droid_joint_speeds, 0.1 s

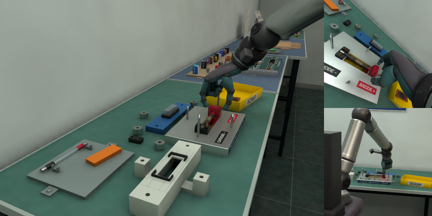R joints 21 26 5 98 33 26 -54, 593 -90 61, 0 0 -100, 98 19 0, 30, tips 15 16 124, 15 78 125, 6 44 74, -10 41 66, -21 39 59. Torso joints 556. Camera 269 613 346, 56 -75 -36, -80 -60 0

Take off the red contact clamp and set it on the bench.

[0.01, 0.06, 0.03, -0.01, 0.02, -0.06, -0.03, 0.73, 0.000, 0.054, 0.000, 0.001, -0.049, 0.000, 0.000, 0.000, 0.000, 0.000, 0.000, 0.000, 0.000, 0.000, 0.000, 0.000]
